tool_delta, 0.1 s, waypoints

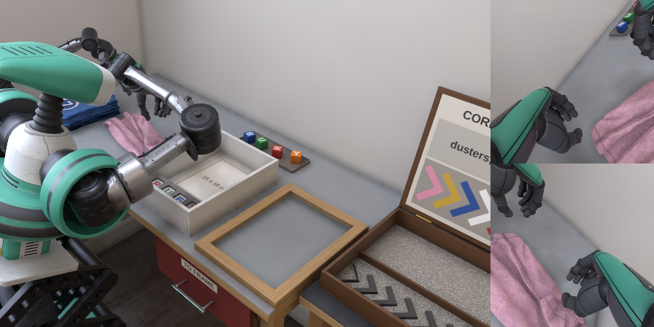R -271 764 1395, -1 100 1, 62 0 78, 24, tips 16 29 124, 21 66 125, 4 69 125, -12 70 121, -28 72 109. L -358 772 1571, 6 100 1, -91 6 -40, 21, tips 16 -30 123, 21 -66 125, 4 -67 125, -12 -69 122, -27 -71 109. Base. Camera 873, 1 56 83, 100 -2 0

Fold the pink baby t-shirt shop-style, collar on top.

R529492500500500498506t499496501i500503500m500501501r500500500l501500500 L499493501497502522507t499505501i500497500m500498500r500499500l500500500 B500500501
